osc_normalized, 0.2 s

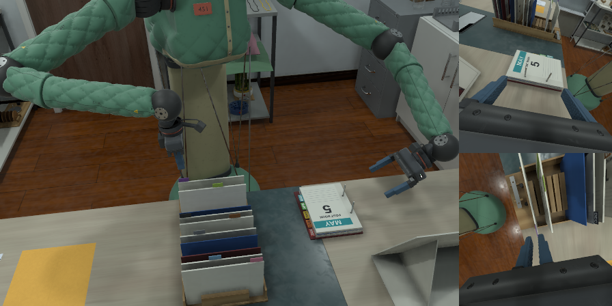R 629 -303 231, 2 9 -100, 97 -26 0, 12. L 856 282 128, -23 -81 -54, -96 27 0, 110. Base. Camera 1575 -504 1012, -74 28 -62, 38 92 -3

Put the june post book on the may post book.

[0.015, 0.011, -0.151, 0.000, 0.000, 0.000, 0.80, 0.000, 0.000, 0.000, 0.000, 0.000, 0.000, -1.00, 0.000, 0.000, 0.000]
